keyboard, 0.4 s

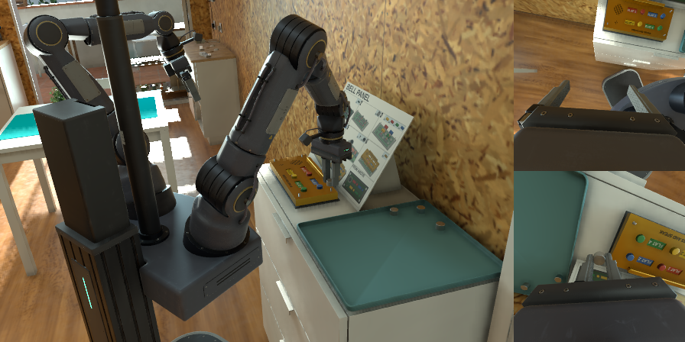R 170 582 1150, 0 100 -1, -61 0 80, 22. L -225 369 1387, 29 95 10, 32 0 -95, 110. Base. Camera 1493, -3 43 90, 100 7 0

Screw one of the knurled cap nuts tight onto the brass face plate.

R> d7 f5 w44 q17 x22
